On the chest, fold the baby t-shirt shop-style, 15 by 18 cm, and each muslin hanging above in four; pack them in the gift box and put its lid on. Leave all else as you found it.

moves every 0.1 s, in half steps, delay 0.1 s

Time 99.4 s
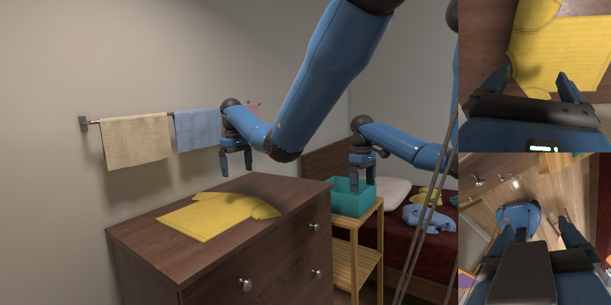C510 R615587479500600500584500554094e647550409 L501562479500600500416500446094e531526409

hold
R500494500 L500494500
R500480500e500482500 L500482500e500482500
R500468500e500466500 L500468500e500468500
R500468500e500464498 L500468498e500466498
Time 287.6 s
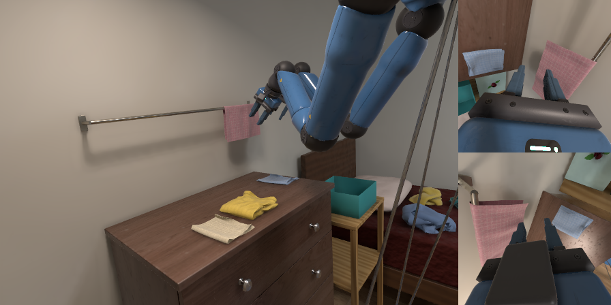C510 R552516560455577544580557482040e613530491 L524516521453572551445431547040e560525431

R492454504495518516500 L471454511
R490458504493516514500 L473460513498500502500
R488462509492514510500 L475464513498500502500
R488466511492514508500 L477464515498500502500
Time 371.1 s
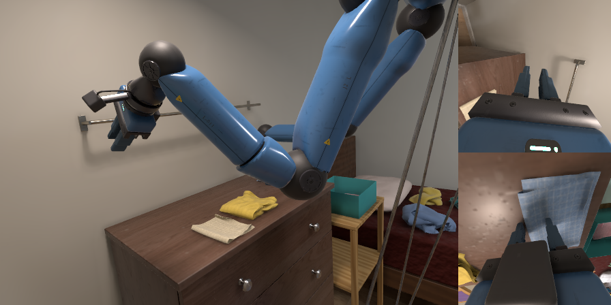C510 R540591535505600505565493576045e600527484 L435514392434558549469421552022e531536371

R506504506502500498489
R506504506
R506504508502500498494
R508504508
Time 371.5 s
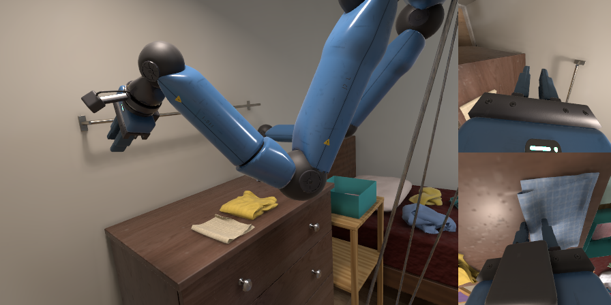C510 R540592535505600506564492576030e601527484 L435515392434558549469421552022e530536371

R508504508502502498495
R508504508504502498500
R506504508504500496494
R506504506
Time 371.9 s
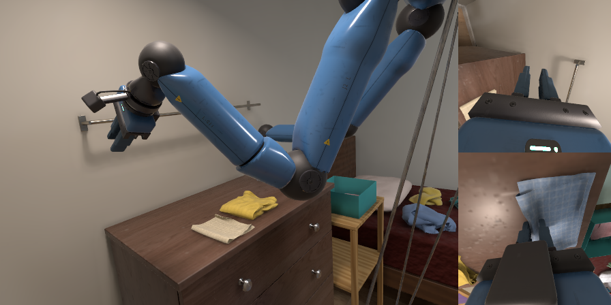C510 R541592536506600507565491576020e601527484 L435515392434558549469421552022e530536371

R506504508502500498495
R508504508504502496500
R506504506504502496497
R506504506504500496500
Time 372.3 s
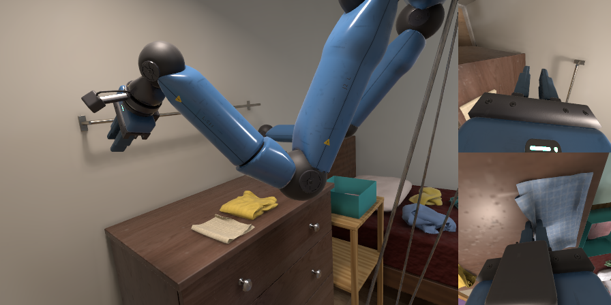C510 R542592537508599509565488575010e601527485 L435515392434558549469421552022e530536371

R506504506504500496500
R504504504504500496500
hold
R502504500502500498500
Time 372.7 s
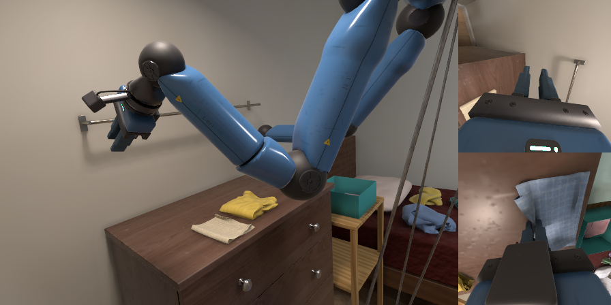C510 R543591538511599512564484575008e601527484 L435514392434558549469421552022e531536371

hold
hold
R500502500
R502496502
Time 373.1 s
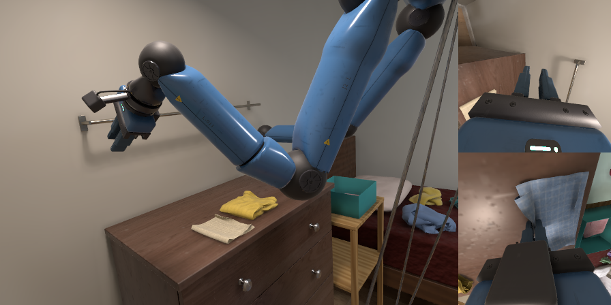C510 R543591538511598513564483575008e600527484 L435514392434558549469421552022e530536371

R502492502
R502488500
R502484500500500500495
R500480502
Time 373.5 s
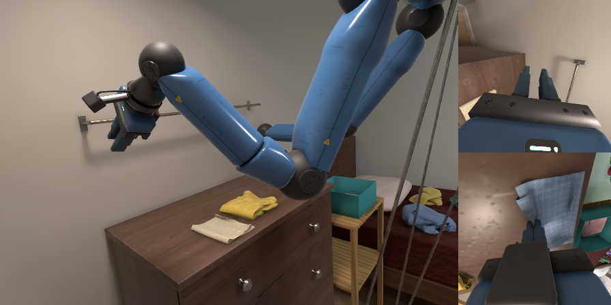C510 R543589539512598513564483575005e601527484 L435515392434558549469421552022e530536371

R502478502
R502476502
R504476502
R504472504498500502500
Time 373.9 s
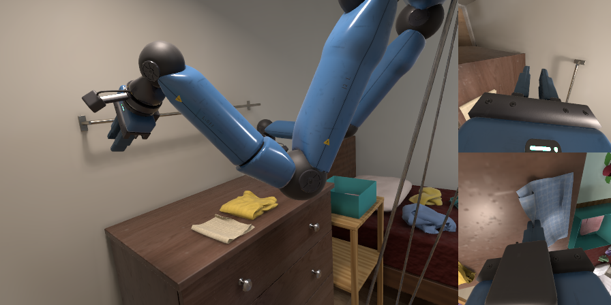C510 R543584539512598513564483575003e601527484 L435514392434558549469421552022e530536371

R506470504
R506470504
R506474502
R504478502
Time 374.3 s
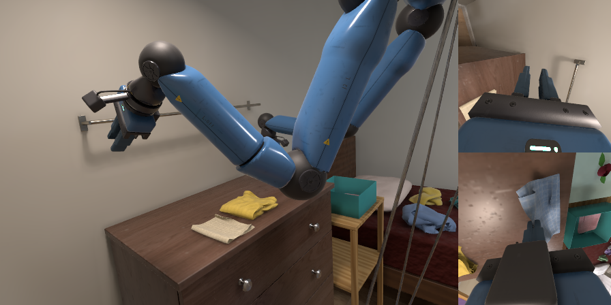C510 R544578540510599512564484575003e602528484 L435514392434558549469421552022e530536371

R502484502500500502500
R502488502
R502494500
hold
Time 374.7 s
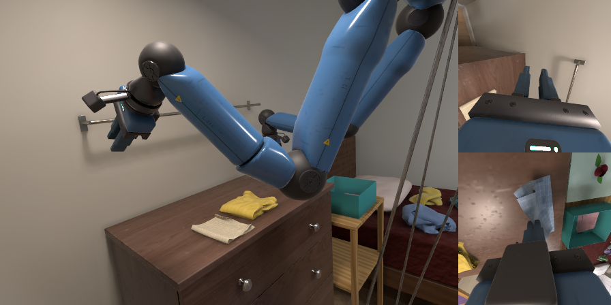C510 R545575540510599512565484575003e602528485 L435514392434558549469421552022e530536371

hold
R500486500
R502472500500500504500
R506460500500500506500
R508454500498500506500
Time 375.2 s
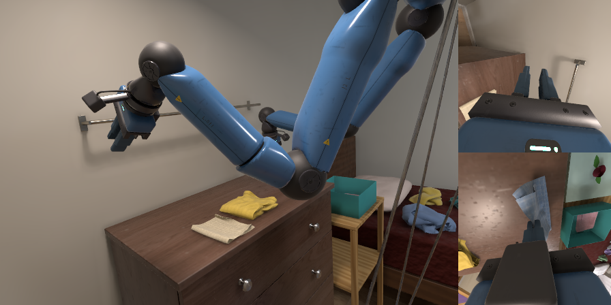C510 R545572540508599512565485575003e602528485 L435515392434558549469421552022e530536371

R510452502500502506500
R512456503500502506500
R512466503500502506500
R512476503502500504500
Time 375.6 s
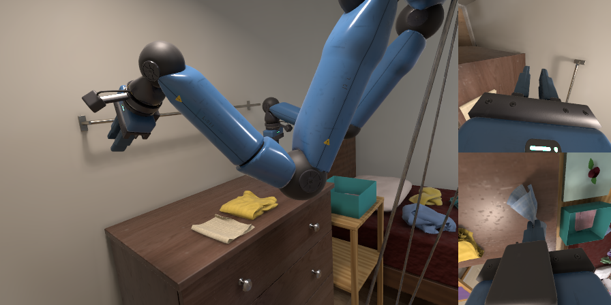C510 R547562541503599512566488574003e604528485 L435514392434558549469421552022e530536371

R520488505502500504500
R528498509504502504500
R539500512504502504500
R551500514504502504500
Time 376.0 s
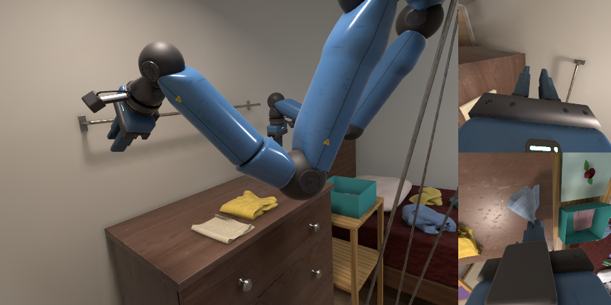C510 R552559542500599514567489574003e607530484 L435515392434558549469421552022e530536371

R561502517504502504500
R567502519504502504500
R573502521504500504500
R575502522504500504500
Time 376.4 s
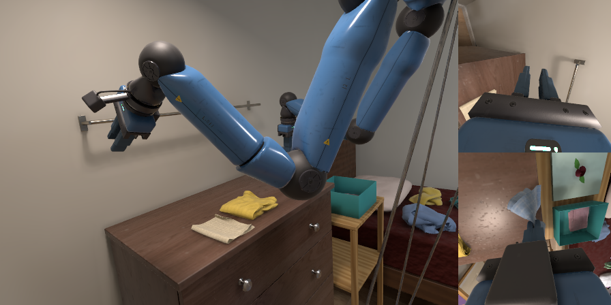C510 R564559546497598518568489572003e616535482 L435514392434558549469421552022e530536371

R577502522502502504500
R579502524502502502500
R575502524
R573504521502502500500
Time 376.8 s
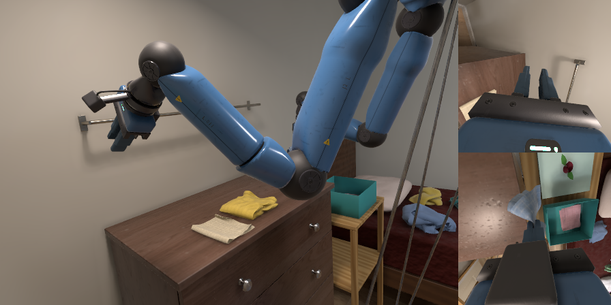C510 R582559551494598520569490572003e625538480 L435514392434558549469421552022e530536371

R573504521
R573506519
R577508520498502498500
R581512520496502498500
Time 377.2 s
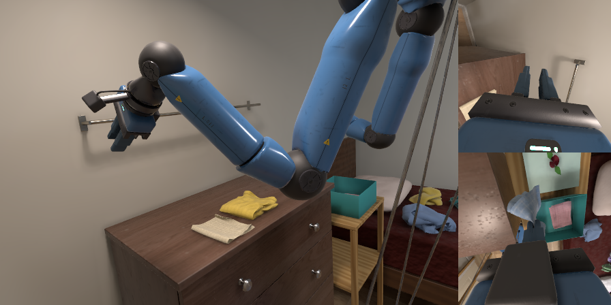C510 R598560556494598521569489571003e631539479 L435514392434558549469421552022e530536371

R583514520496500498500
R585516520496500496500
R581518520494502496500
R577518520494502496500
